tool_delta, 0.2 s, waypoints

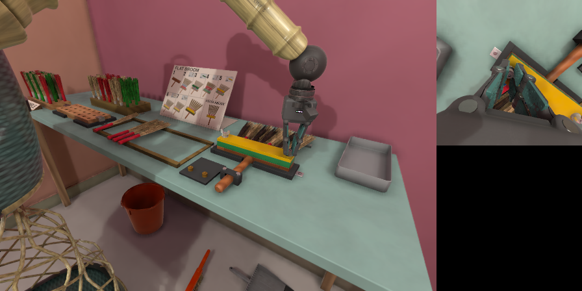R 222 271 541, 0 100 0, -97 0 24, 12. Base. Camera 355, 1 45 89, 100 -2 0

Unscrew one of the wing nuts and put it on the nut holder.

R501499500500500444488 B500500500
